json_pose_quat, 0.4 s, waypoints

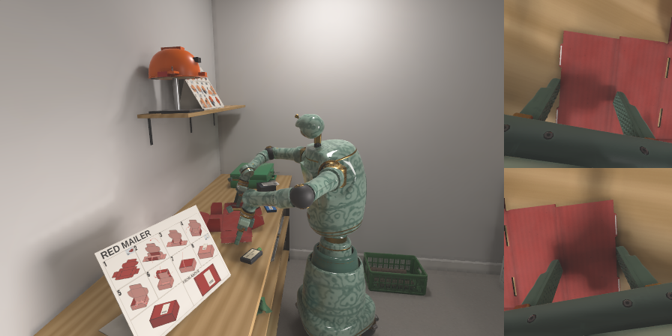R 552 -238 21, 33 9 -94, 13 -99 -5, 76. L 555 239 23, 34 -10 -93, -14 -99 6, 75. Base. Camera 562 1565 668, -6 -97 -23, -100 7 -3
{"right": {"position": [0.552, -0.238, 0.021], "rotation": [0.037, -0.983, -0.059, -0.171], "gripper": 0.076}, "left": {"position": [0.555, 0.239, 0.023], "rotation": [0.041, 0.981, -0.064, 0.177], "gripper": 0.075}, "base": [0.000, 0.000, 0.000]}

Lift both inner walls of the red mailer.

{"right": {"position": [0.558, -0.250, 0.039], "rotation": [0.318, -0.940, 0.041, -0.116], "gripper": 0.054}, "left": {"position": [0.560, 0.251, 0.042], "rotation": [0.319, 0.939, 0.033, 0.123], "gripper": 0.054}}
